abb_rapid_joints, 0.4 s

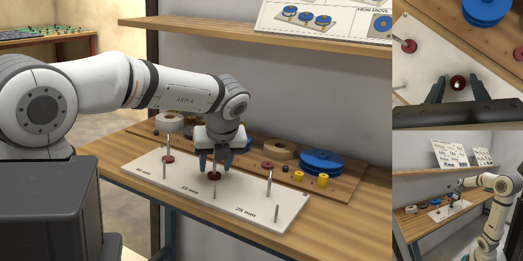R joints 51 -12 119 24 59 -62, 358 -246 34, 44 0 -90, 3 -100 1, 47. Torso joints 121. Base. Camera -397 -123 438, 92 -9 -38, -9 -100 3
MoveAbsJ [51.1,-12.4,118.7,23.9,58.9,-62.5], vmax, fine, tool0;
g_MoveTo 47.4;
Set_torso [120.8];
Set_base [0.0,0.0,0.0];

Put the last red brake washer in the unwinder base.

MoveAbsJ [45.7,-2.4,104.3,12.3,66.7,-60.3], vmax, fine, tool0;
Set_base [0.3,0.0,0.0];
